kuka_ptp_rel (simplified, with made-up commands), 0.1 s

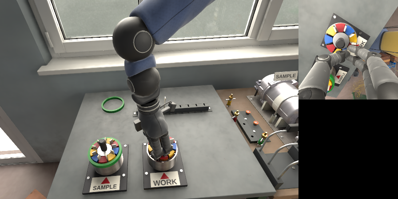R joints 90 24 -118 115 -68 -6 3, 565 -73 105, -10 -7 -99, -99 6 9, 0, tips 0 -6 175, 15 8 177, -15 3 176. Torso joints 843. Base. Camera 281 110 593, 67 -39 -63, -53 -85 -4

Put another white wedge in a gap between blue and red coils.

GRIP(0.1)
